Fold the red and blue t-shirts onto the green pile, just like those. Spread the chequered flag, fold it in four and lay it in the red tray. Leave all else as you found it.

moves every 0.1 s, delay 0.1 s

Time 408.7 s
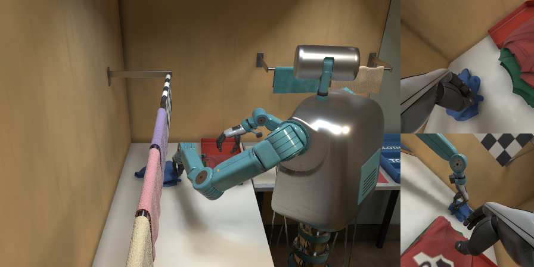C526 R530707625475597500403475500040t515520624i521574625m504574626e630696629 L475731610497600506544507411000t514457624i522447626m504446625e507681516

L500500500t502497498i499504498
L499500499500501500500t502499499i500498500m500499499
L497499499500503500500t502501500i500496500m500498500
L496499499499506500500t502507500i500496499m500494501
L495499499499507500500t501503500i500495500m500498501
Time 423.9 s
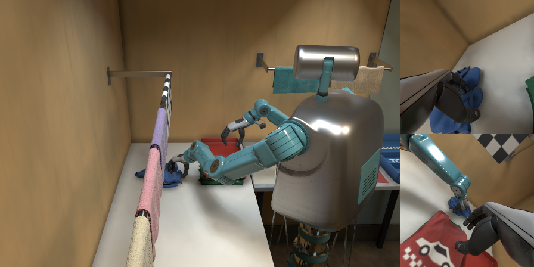C526 R536701630484599500401484500040t515520624i521574625m504574626e630692635 L473740625489599507584513447048t515484624i521422625m504420625e521682540

Lt500496500i500504500m500502500
Lt501488498i500510499m500506499
Lt502478495i500516497m500509498
L500501499t502476493i499517496m500510498
Lt501483495i499513497m500509499
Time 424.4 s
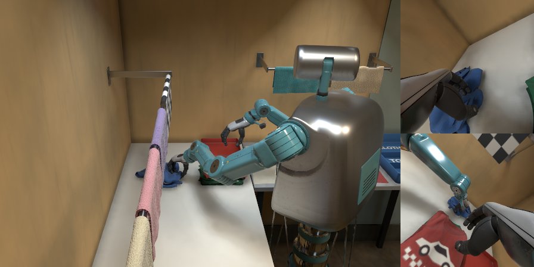C526 R536701630484599500401484500040t515520624i521574625m504574626e630692635 L472740625489599507584513447027t516470623i521431625m504426624e521682540

Lm500507500
Lt500500501i500503500
Lt500496500i500506499m500506500
Lt500497500i500505499
Lt500491497i500508498m500507499
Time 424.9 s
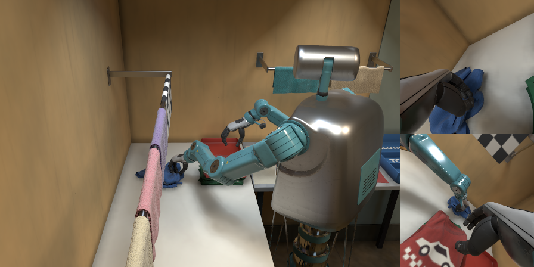C526 R536701630484599500401484500040t515520624i521574625m504574626e630692635 L473740625489599507584513447003t517457620i520443623m504436624e521682540

Lt501490496i500509497m500507498
Lt501488495i500510497m500507498
Lt501488495i500510496
Lt501488495i500511496m500505499
Lm500505499
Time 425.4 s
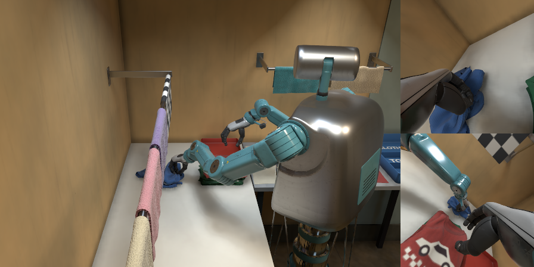C526 R536701630484599500401484500040t515520624i521574625m504574626e630692635 L473740625489599507584513447000t517453619i521446623m504442623e521682540

Lt501490496
Li498511496
Lt502489496m500504499
hold
Lt503488495i500513495m500504499
Lm500504499
Li500514494
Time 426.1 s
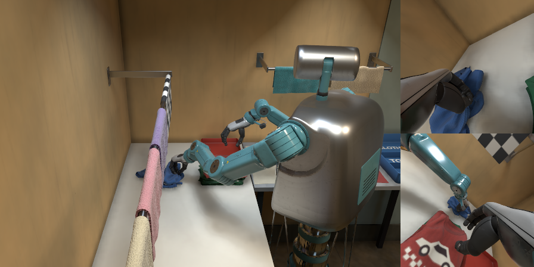C526 R536701630484599500401484500040t515520624i521574625m504574626e630692635 L473740625489599507584513447000t515452620i520445624m504445623e521682540

Lt503487494m501505498
hold
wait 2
L500499500
L500496499
L501491498
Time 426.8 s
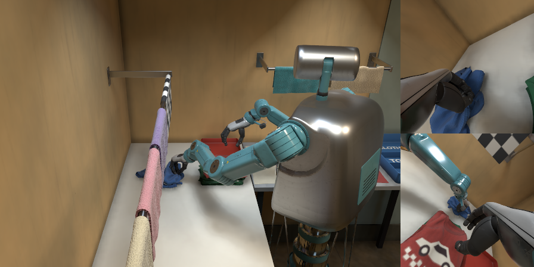C526 R536701630484599500401484500040t515520624i521574625m504574626e630692635 L473739625489599507584513447000t516451620i523446624m505446623e521682539

L501488498500500499500i497514494
L501486499
L502485499
L502484498
L501484498
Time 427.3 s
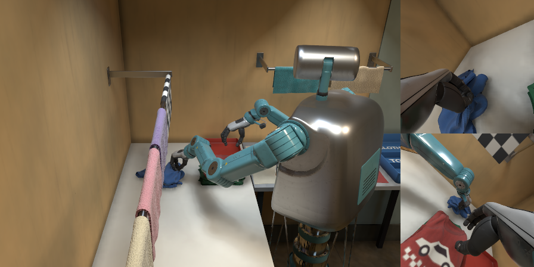C526 R536701630484599500401484500040t515520624i521574625m504574626e630692635 L473732623490599507584512447000t515451620i521445625m505447623e519683536

L501485498
L502486498
L502490499
L501493499t503487494
L500496500
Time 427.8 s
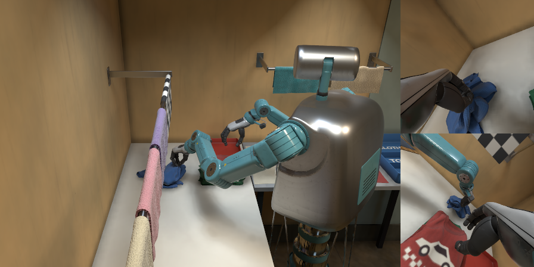C526 R536701630484599500401484500040t515520624i521574625m504574626e630692635 L474726623490599507584512447000t515451620i521446624m505447623e517682535

hold
hold
Lm500504499
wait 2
L501500497i499515494
L503500494499502500500
L504500489499503500500
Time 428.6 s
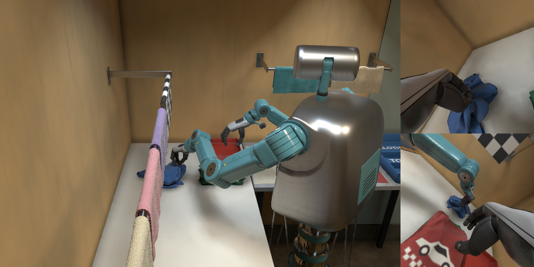C526 R536701630484599500401484500040t515520624i521574625m504574626e630692635 L474725622490599507584512447000t514452620i520446625m505448623e517683534

L505500486500504500500t503486493i500516493
L505500484500505500500
L506500485500505499500
L506499485500505499500m500504498
L506500485500504500500
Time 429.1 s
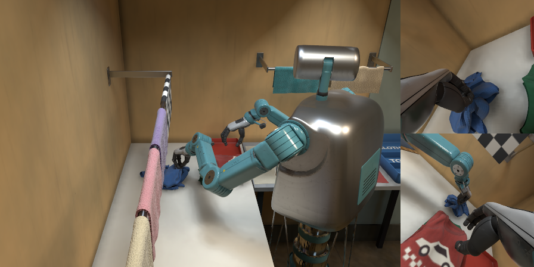C526 R536701630484599500401484500040t515520624i521574625m504574626e630692635 L477725615490599507580512441000t514452620i521447625m505448623e515686526

L504500487500504500500
L503500491
L502499496500501500500
L501500498499501500500
Le497497499
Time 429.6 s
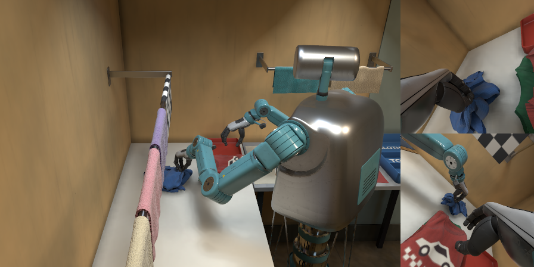C526 R536701630484599500401484500040t515520624i521574625m504574626e630692635 L479725610491599508577512437000t514452620i521447625m504448623e514688518

hold
hold
hold
B500500502
B500500510
B500500522
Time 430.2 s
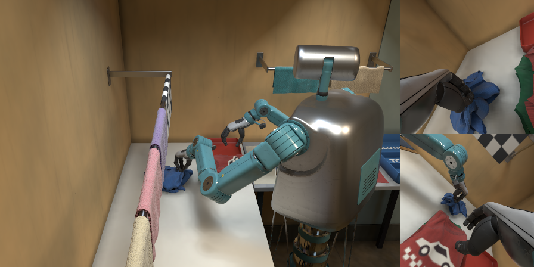C526 R536701630484599500401484500040t515520624i521574625m504574626e629692635 L479725609491599507576511436000t514452620i521447625m504448623e514687517

B500500534
B500500545
B500500555
B500500563
B500500569
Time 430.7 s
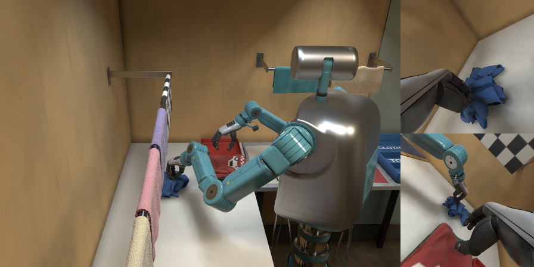C526 R524701618484599498402484486040t515520624i521574625m504574626e616692636 L470725590490599506584511448000t514452620i521447625m504448623e517687504

B500500573
B500500576
B500500577
B500500575
Lt504485493 B500500572
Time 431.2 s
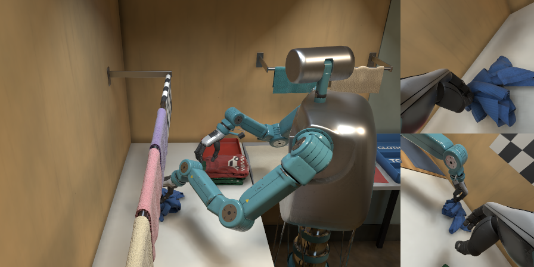C526 R505701589486599494410484460040t515520624i521574625m504574626e588692633 L461725548489599503596511473000t514452620i521447625m504448623e530687478

B500500567
B500500559
B500500550
B500500540
B500500530
